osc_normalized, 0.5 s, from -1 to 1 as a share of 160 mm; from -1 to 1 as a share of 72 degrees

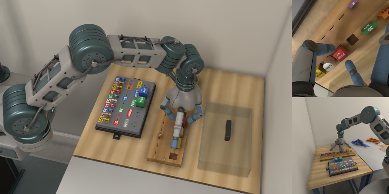R 613 154 856, 0 0 -100, 100 -1 0, 40, tips 0 -29 157, 124 0 138, 0 30 157, -124 0 138. Base. Camera 675 -619 1833, -15 64 -75, 97 24 1

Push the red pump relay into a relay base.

[0.001, 0.000, -0.029, 0.000, 0.000, 0.000, 0.56, 0.000, 0.025, 0.000, 0.000, 0.000, 0.000, 0.000, -0.030, -0.001, 0.000, 0.000, 0.000, 0.000, 0.000, 0.000]
